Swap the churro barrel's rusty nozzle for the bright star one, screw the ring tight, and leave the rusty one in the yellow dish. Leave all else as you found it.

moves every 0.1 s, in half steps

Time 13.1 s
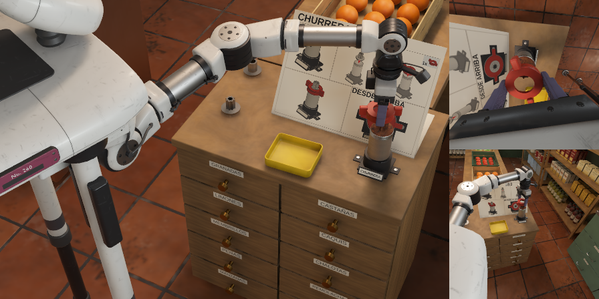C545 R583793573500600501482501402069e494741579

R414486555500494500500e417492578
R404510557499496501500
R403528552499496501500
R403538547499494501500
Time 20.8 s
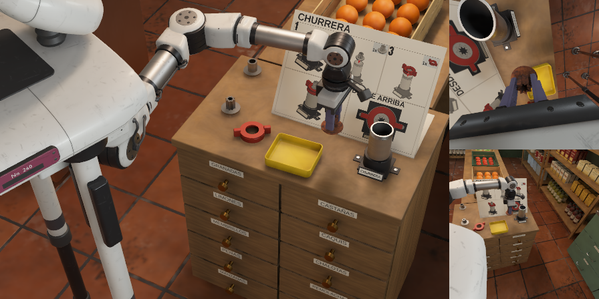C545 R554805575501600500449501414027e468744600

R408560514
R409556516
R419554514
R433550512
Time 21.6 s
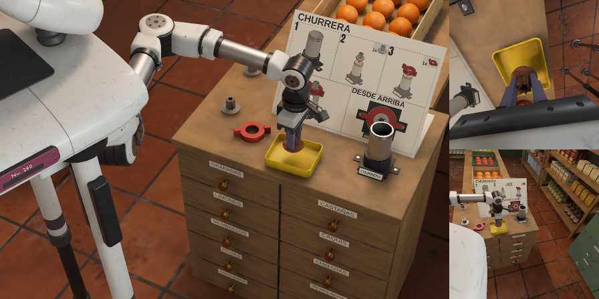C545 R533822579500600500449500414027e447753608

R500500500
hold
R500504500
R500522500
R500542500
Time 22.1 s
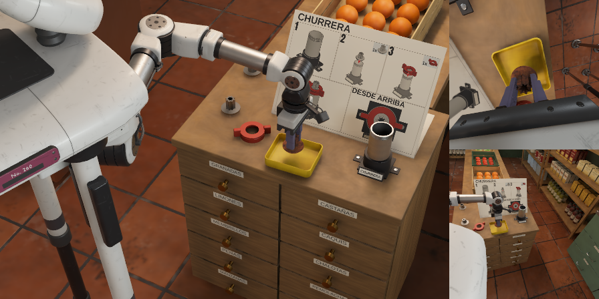C545 R533824579500600500449500414027e447754608

R500546500
R501538501
R500526500
R500520500
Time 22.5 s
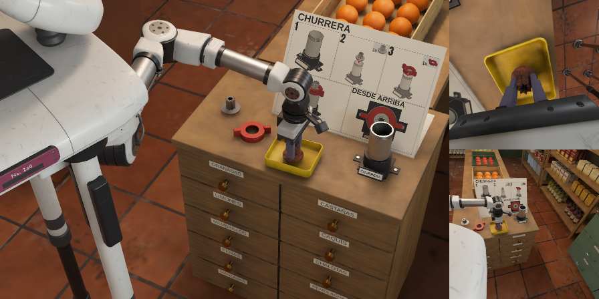C545 R533832579500600500449500414027e448758608

hold
hold
R500508500500500500519
hold
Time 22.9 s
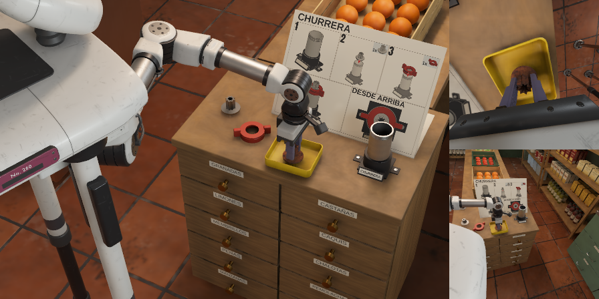C545 R533833579500600500449500414027e448758608

hold
hold
hold
hold
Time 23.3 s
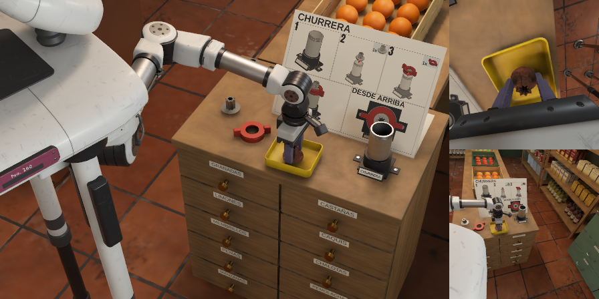C545 R533834579500600500449500414046e448758608

R500494500500500500506
R499470501
R493446507
R473448535
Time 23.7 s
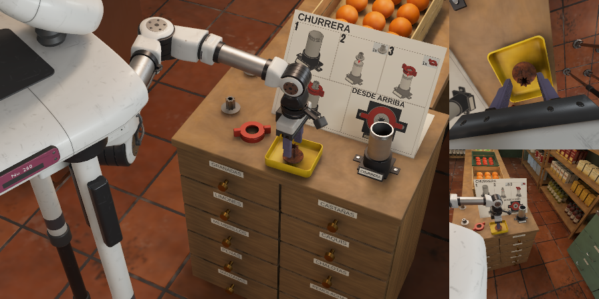C545 R532827580500600500449500414052e447755609

R450466563
R432486582e418496510
R428496587
R429500588
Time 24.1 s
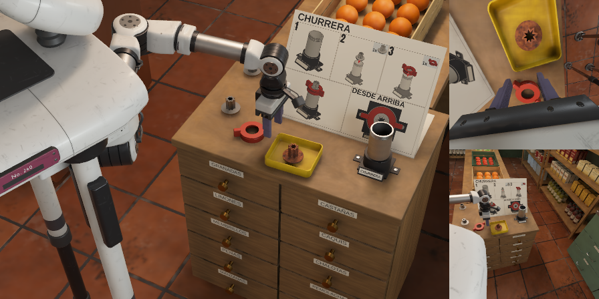C545 R518824597501600500449500414052e431753611

R429498588
R428494589
R428490589
R429488588
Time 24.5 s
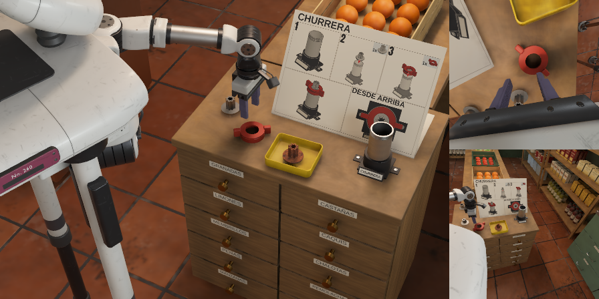C545 R504822615501600500449500414052e415752610

R431488587
R439492575499500501500
R452502560
R473516535
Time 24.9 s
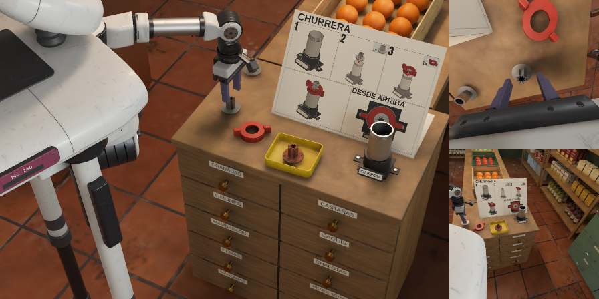C545 R492822630500600499449500414052e405751608

R488524514
R499518501
R500508500
hold
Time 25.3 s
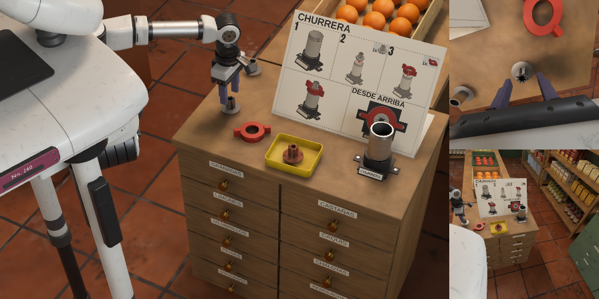C545 R491825631500600500449500414052e404753607

hold
R503524503
R504546507
R504550507
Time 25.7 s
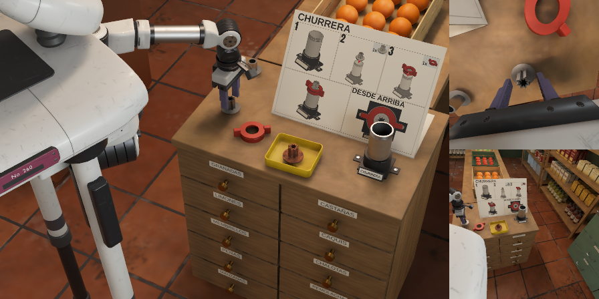C545 R492831632500600499449500414052e405755608

R501536504
R500520500
hold
hold
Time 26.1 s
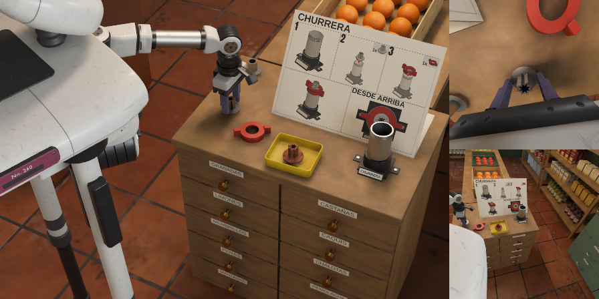C545 R492834632500600500449500414052e406758608

R500500500500498500460
R500500500500498500460
R500500500500500500460
R500500500500502500460
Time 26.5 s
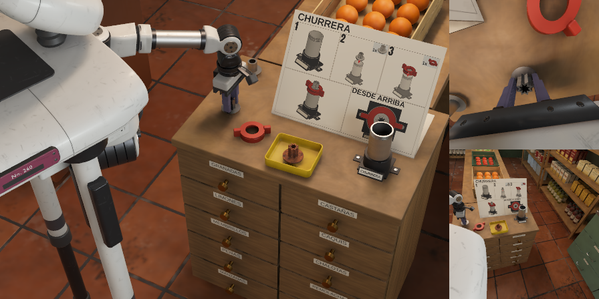C545 R492834632500600500449500414027e406758608

R500500500500500500467
hold
R500498500
R500488500
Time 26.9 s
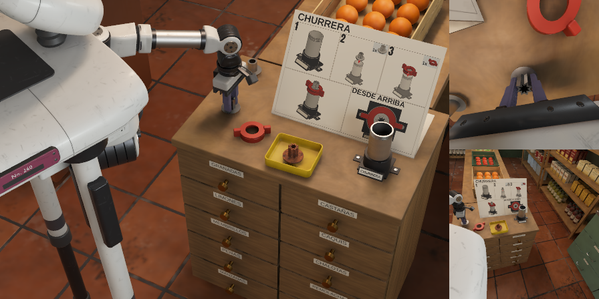C545 R492834632500600500449500414027e406758608

R500476500
R500464500e496490499
R500462500
R499474499
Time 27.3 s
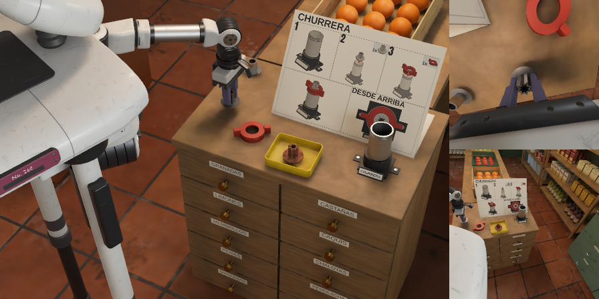C545 R492827632500600500449500414027e405756608

hold
hold
hold
R517482489
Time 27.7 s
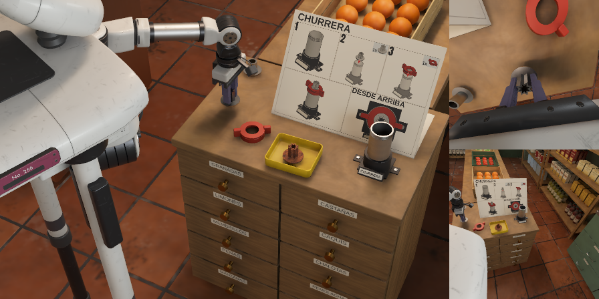C545 R492827632500600500449500414027e405755608

R539464477
R563458459
R579464449
R587468443
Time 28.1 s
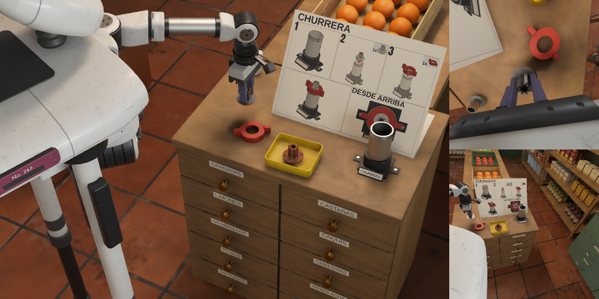C545 R503819624500600500449500414027e414751609

R590470441
R590472441501500499500
R591472442
R590472443
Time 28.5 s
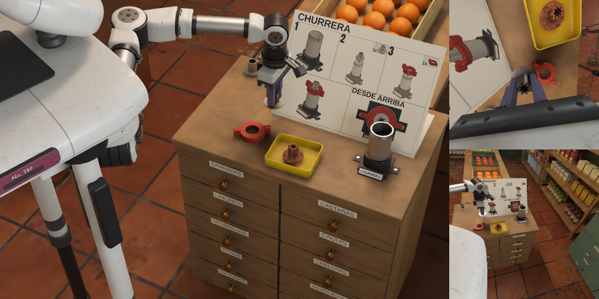C545 R522813612500600500449500414027e431748610

R589470442
R589468442
R589466442
R589466442
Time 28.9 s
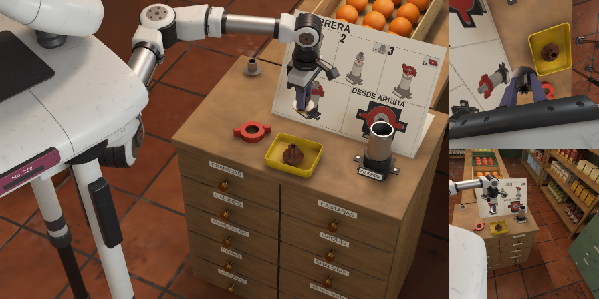C545 R543806598500600500449500414027e450745607

R589468445
R590470443
R590470443
R590472443
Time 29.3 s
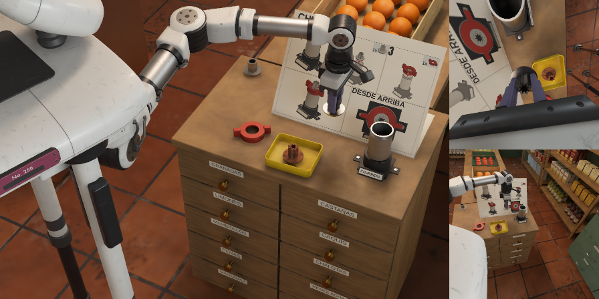C545 R561800587500600500449500414027e469743599

R591474445
R593478443
R590482443
R581494449
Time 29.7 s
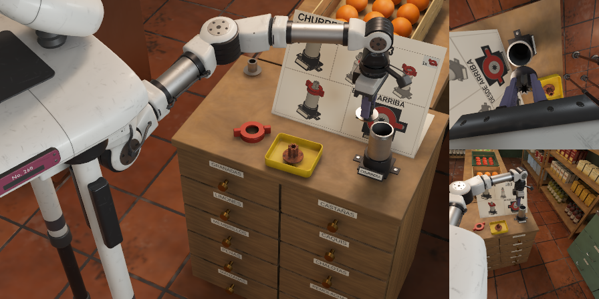C545 R580796575499600500449500414027e488742586

R567506457
R540520475
R516526490
R501520501
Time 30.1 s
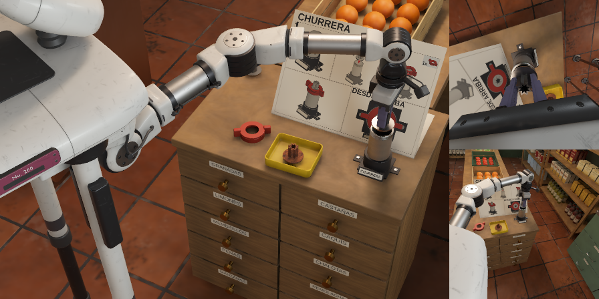C545 R587800570500600500449500414027e497744577

hold
hold
hold
R500506500
R500512500
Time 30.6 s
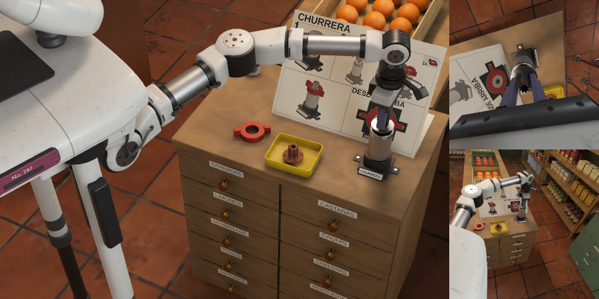C545 R587801570500600500449500414027e496745577

R500516500
R500514500
R500514500
R501512501
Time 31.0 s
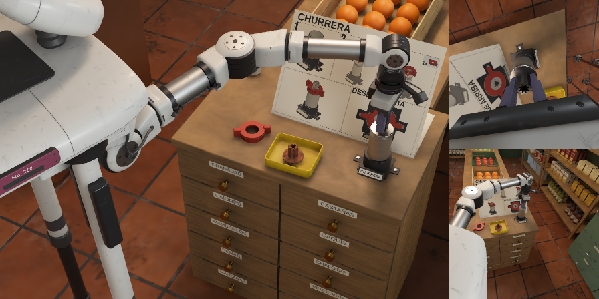C545 R587804570500600500449500414027e497747578

hold
hold
R500506500500500500520
hold
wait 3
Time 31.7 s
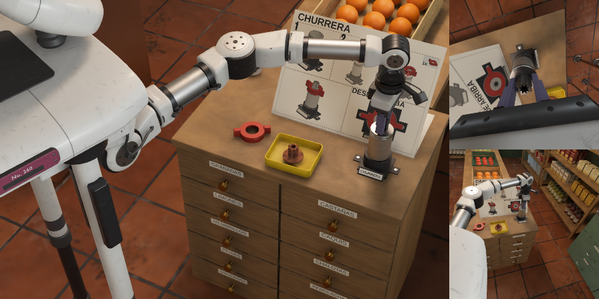C545 R587804570500600500449500414032e497747578

hold
hold
hold
R500484500500500500540
R499456501500500500540
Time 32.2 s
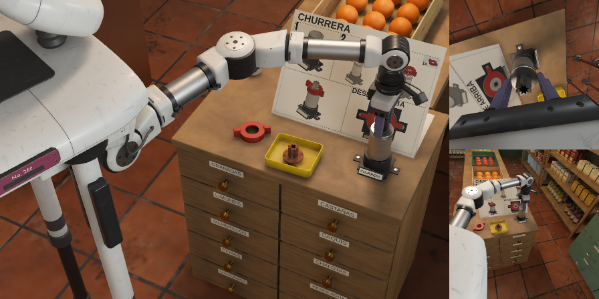C545 R587804570500600500449500414061e497747578

R476452510500500500529
R439478526
R410512540500500500500
R399532542
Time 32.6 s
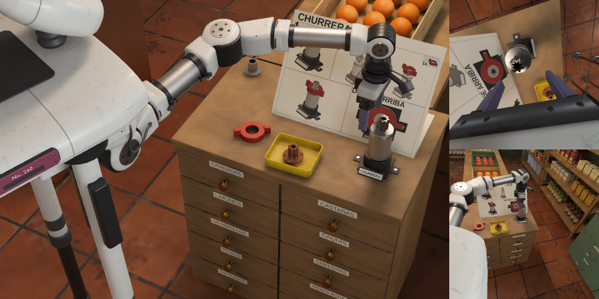C545 R577799575500600500449500414086e486743587

R398542541
R398544541
R396542542e403520558
R396540542
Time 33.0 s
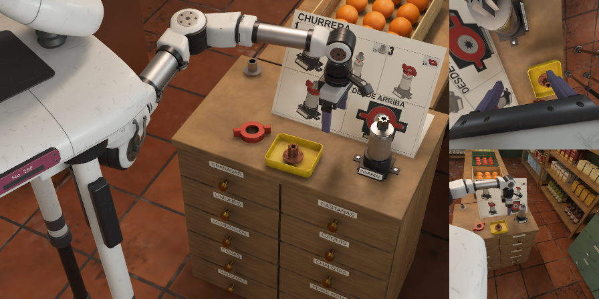C545 R558806582500600500449501414090e466745601

R396536542
R396536545
R396534545
R396532545
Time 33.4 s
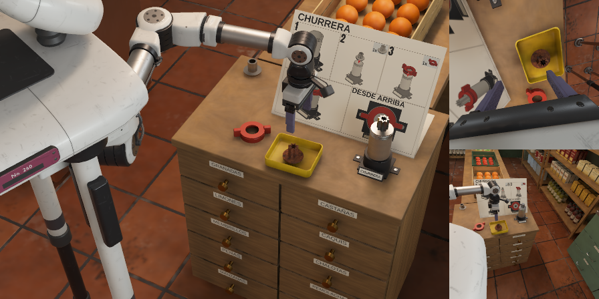C545 R534814593501600500449500414090e444748609

R395528544
R395528544
R405530540
R423532533
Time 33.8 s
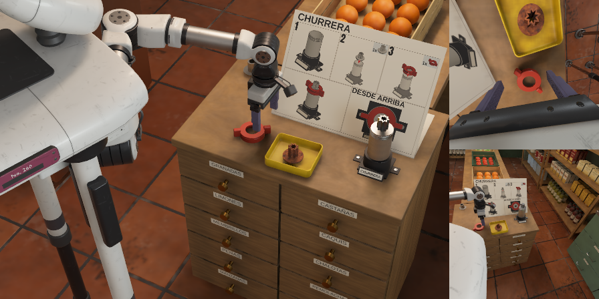C545 R513820602501600500449500414090e423750610

R449534522
R477532511
R494524503
R500512500
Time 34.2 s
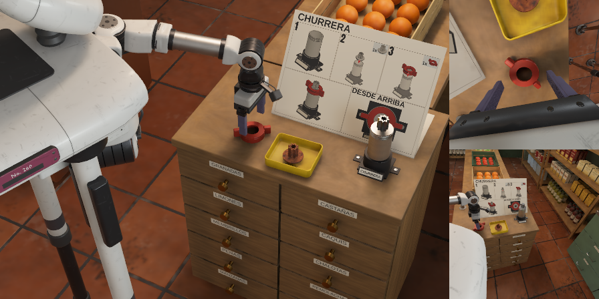C545 R506826605500600500449500414090e416753610

R500504500
hold
hold
hold
R500522500
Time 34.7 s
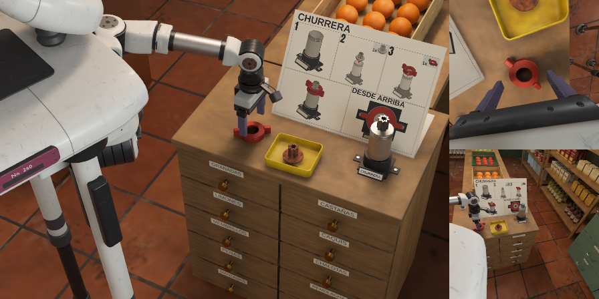C545 R506827605500600500449500414090e417753610

R500544500
R501548501
R501536501
R500520500
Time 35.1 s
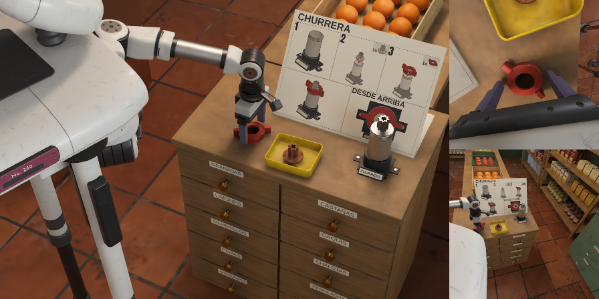C545 R507836605500600500449500414090e418757610

hold
hold
R500500500500500500467
hold
hold
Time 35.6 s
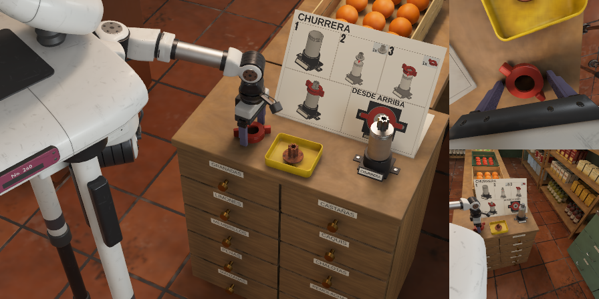C545 R507837605500600500449500414090e418757610

hold
hold
hold
R500498500500500500490
R500488500500500500490
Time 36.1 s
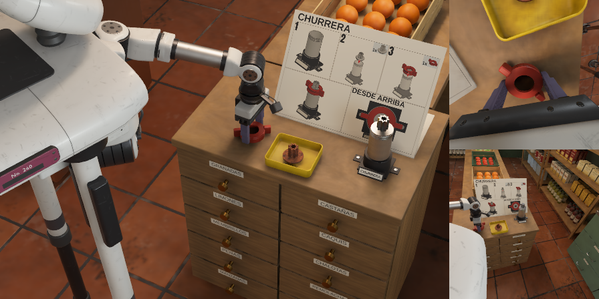C545 R507836605500600500449500414069e418757610

R500476500
R500466500
R500462500
R500474500
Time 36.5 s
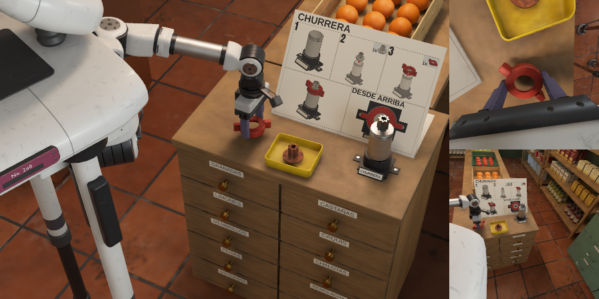C545 R507830605500600500449500414069e417754610

hold
R500500500
hold
hold
hold
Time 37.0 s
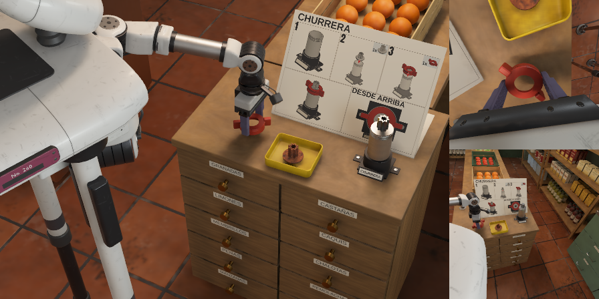C545 R507829605500600500449500414069e417753610

R511474495
R528450489e521482502
R556438477e552478502
R580442467e579478501
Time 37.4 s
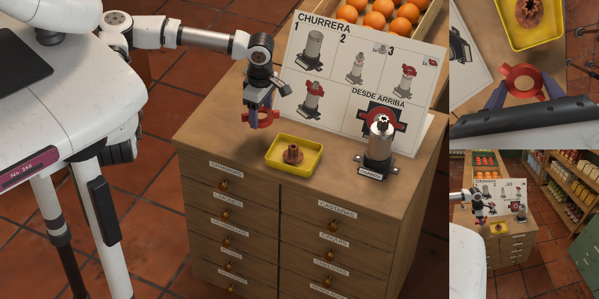C545 R514819601500600500449500414069e422750610

R594446462
R598450460
R597452459
R598452460
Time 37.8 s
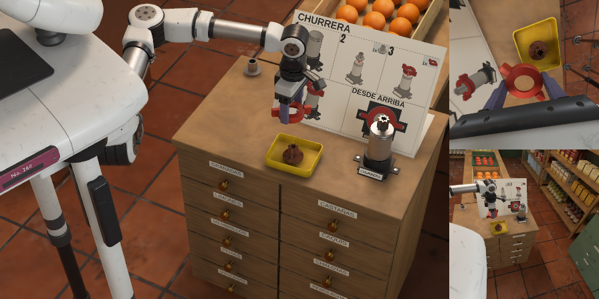C545 R534809593500600500449499414069e442746609

R597450462
R597448462
R595448460
R597450459
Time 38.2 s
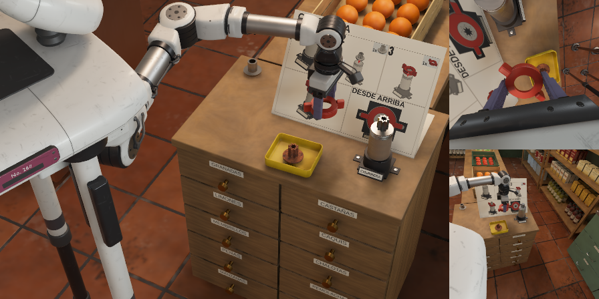C545 R554798585499600499449499414069e463742602

R597454459
R601460458
R601470455
R600480453
